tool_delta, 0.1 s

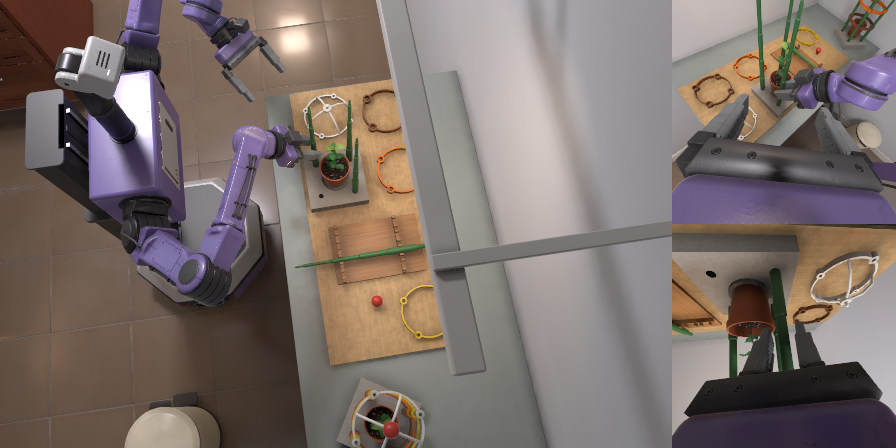R -89 1327 621, 63 73 27, -39 0 92, 32. L -191 1168 719, 61 59 -54, -66 0 -75, 94. Base. Camera 1477, -2 95 30, 100 2 0

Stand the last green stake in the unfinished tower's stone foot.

R505499487500500502500 B500500500
